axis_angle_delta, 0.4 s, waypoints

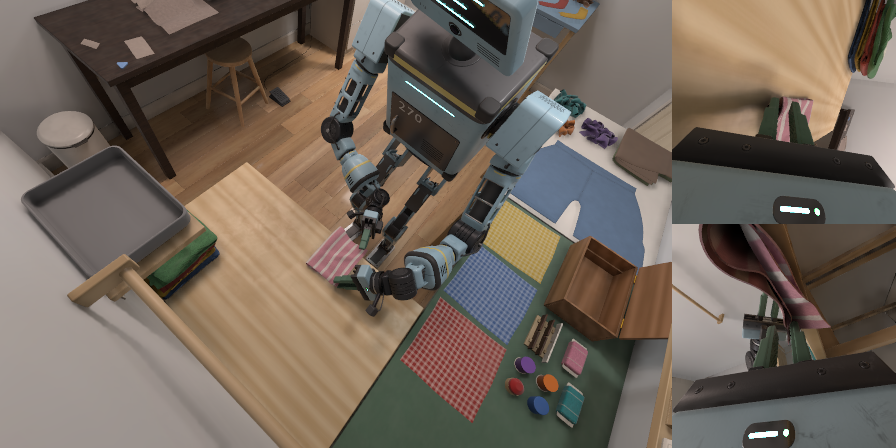R 429 118 778, 90 44 0, -10 20 -98, 18. L 577 149 790, 40 -66 -63, 7 -67 74, 16. Base. Camera 879 252 1709, -42 -24 -87, -70 70 14

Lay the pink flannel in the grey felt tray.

right position: 0.1 -0.1 0.4; rotation: -0.95 -0.10 0.29 0.4; gripper: 2.2
left position: 0.0 -0.3 0.2; rotation: -0.04 0.11 0.99 0.5
base: 0.0 0.0 0.0
